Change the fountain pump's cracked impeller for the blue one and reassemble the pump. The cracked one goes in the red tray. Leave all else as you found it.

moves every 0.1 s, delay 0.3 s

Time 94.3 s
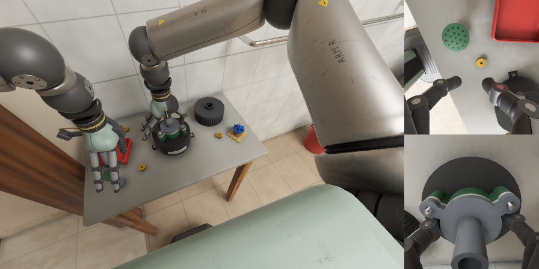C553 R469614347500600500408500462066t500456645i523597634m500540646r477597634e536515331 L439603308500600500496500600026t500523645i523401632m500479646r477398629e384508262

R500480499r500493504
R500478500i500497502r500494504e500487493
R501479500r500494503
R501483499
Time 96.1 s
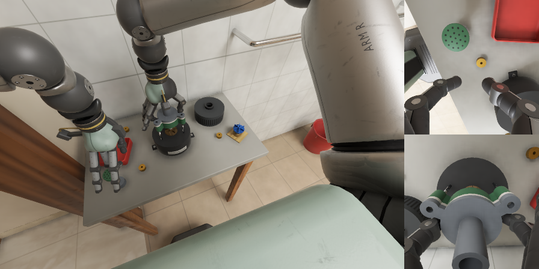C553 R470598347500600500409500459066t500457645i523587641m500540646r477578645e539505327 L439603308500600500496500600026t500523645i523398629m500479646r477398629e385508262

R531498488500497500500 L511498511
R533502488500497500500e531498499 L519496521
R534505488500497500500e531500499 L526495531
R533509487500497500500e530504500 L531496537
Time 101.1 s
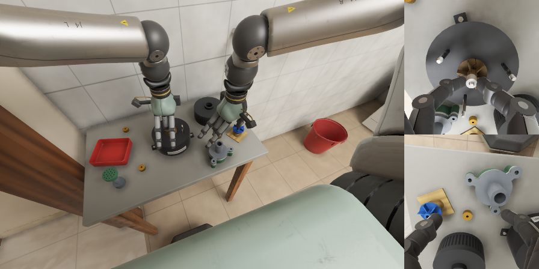C553 R523609339499600500415499448075t500453645i523601630m500545646r477603629e591512323 L469611346500600500495500600011t500515645i523398629m500486647r477398629e422516291

R513502513500505500500t500507500m500495500e506503498 L500490498i500506505r500506505
R513504512500505500500t500510500m500495500e504503499 L500485498i500507505r500507505
R512504512501504500500t500502500 L499484498t500483492i500507504r500507504
R511505512501504500500t500507499i500499501m500487497r500497502 L499488498i500505503r500507504
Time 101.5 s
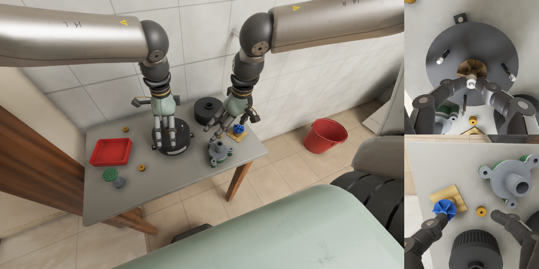C553 R529610345500600500411500454054t500460645i523601630m500532647r477603629e595515322 L469611346500600500495500600008t500513644i523404634m500488646r477404634e422516291

R511507512500505500500t500502500i500501499m500499500r500499500 L499494499i500506503r500507504
R510509510500505499500t500505500r500500499 Li500507504r500507504
R507510507500504499500t500505499i500501499m500497499r500501500 Lr500507504
R503507503501503500500t500503500i500502498m500503501r500501500 Li500506503r500507503
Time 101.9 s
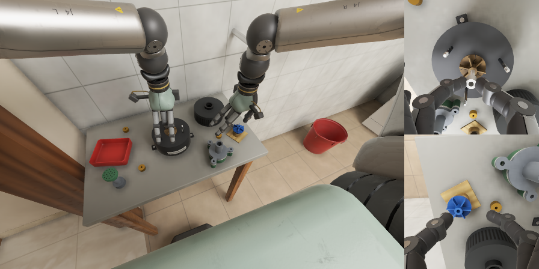C553 R534612351499600500408500460042t500466645i523601630m500526646r477602630e597517321 L469605346500600500495500600008t500513644i523412640m500488646r477412640e422513290

Rr500501500
hold
R499499499 Li500503501
hold
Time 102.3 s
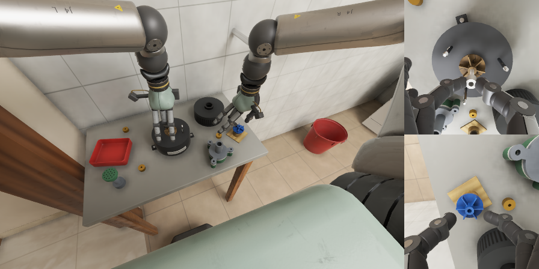C553 R538616354500600500406500466034t500471644i523601631m500523645r477602629e598519321 L469605346500600500495500600008t500513644i523418644m500488646r477420644e422513289

R499500500500496500500 L499496499500504499500
R499501500500490500500 L499490498500509499500
R500503500500485500500 L498485493500513500500
R500504501500484500500 L495484486500514500500
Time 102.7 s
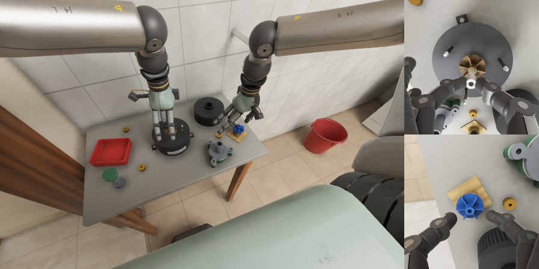C553 R538617355500600500406500466038t500471645i523601631m500527647r477603629e598519322 L469605346500600500496500600008t500513644i523422645m500488646r477423645e422513289

R500505501500484500500e494499503 L492489477500514500500
R499505501500484500500e495501503 L489499468500514500500e478490487
R499505501500483500500e498508504 L486510461500514500500e473495487
R500506500500483500500e500510504 L485519458500513500500e471502488
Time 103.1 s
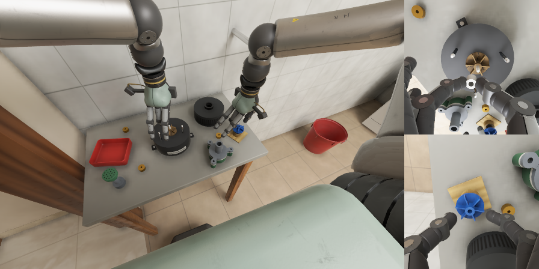C553 R538618355500600500415500447038t500471645i523601631m500527647r477603629e598520322 L467599342500600500515500599008t500513644i523423645m500488646r477423645e420508287

R500508499500487500500e499508504 L485525458499513499500
R499510499 L486528458499514499500
R499509499500498500500t500503500i500502498m500496500 L486530460500514500500
R500506499t500505500m500494500 L486532461500514500500
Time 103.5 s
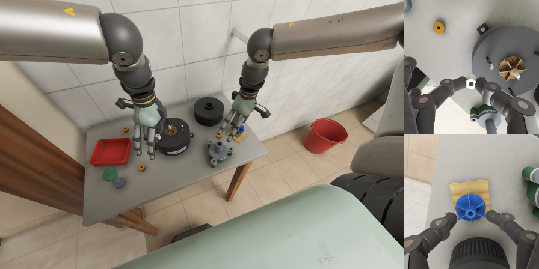C553 R538621356500600500431500427038t500471645i523601631m500527647r477603629e598522323 L462605326500600500535500594008t500513644i523423645m500488646r477423645e409506281

R500503499 L488532464500513500500
Rt500505500m500494500 L488534466500513500500
Rt500505500m500499500 L491532472500513500500
L494527483500511500500e498514505
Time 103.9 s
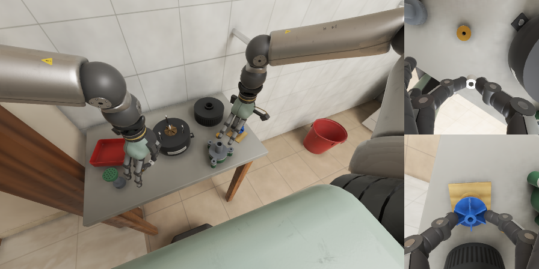C553 R538625356500600500434499425032t500474645i523600631m500523647r477603629e597524324 L456619310500600500553500585008t500513644i523423645m500488646r477423645e399511278

R500500499t500506498i500502499m500489496r500499501 L497520491500508500500
Rt500512495i500499501m500479492r500496503 L499511496
Rt500518493i500495504m500471487r500493506 L499504499t500491497m500513495
Ri500494505r500493505 L499501499t500501500m500501500
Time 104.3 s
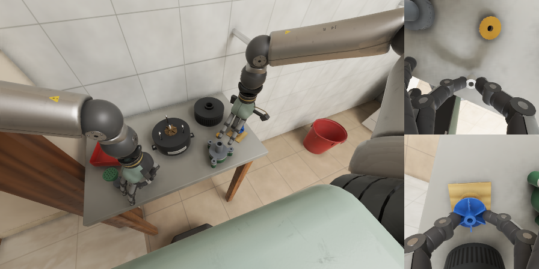C553 R538625357500600500434500425028t500477645i523600631m500523647r477603629e597524325 L453632300500600500567500574008t500513644i523423645m500488646r477423645e395518279

Ri500494505r500494505 L500500499m500499500
Ri500494505r500494505 L500500499
Ri500494504r500493504 Lt500500499m500500499
Lt500501500i500498499m500500499r500498499
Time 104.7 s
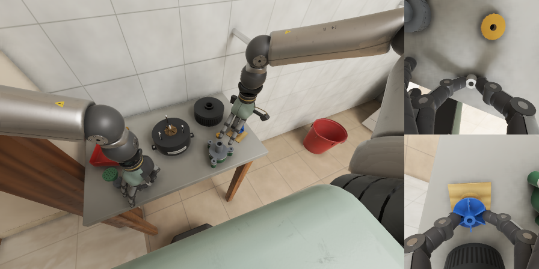C553 R538625356500600500434499425028t500476645i523596635m500522647r477596635e597524325 L453634300500600500569500573010t500514645i523423645m500486646r477423645e394520279

Ri500496502 Lt500506500i500497499m500496500r500497499
Ri500495503 Lt500509500i500487493m500492500r500486493
R500497499i500494503 Li500486492r500483491
R500492499i500494503 Lt500505500i500486492m500496500r500484490
